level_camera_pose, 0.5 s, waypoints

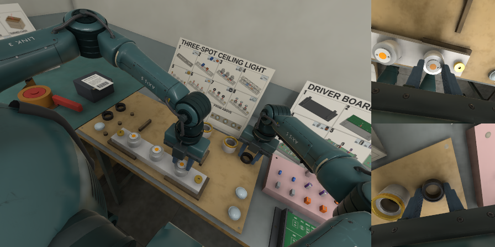R 295 496 362, 0 100 0, 79 0 -61, 41. L 47 437 281, 0 100 0, 87 0 -49, 36. Base. Camera 512, 9 70 71, 99 -13 0
R574624340500600500579500439041 L512609320500600500587500451036 B500500500

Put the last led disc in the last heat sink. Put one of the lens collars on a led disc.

R567609338500600500580500441032 L508605324500600500587500451057
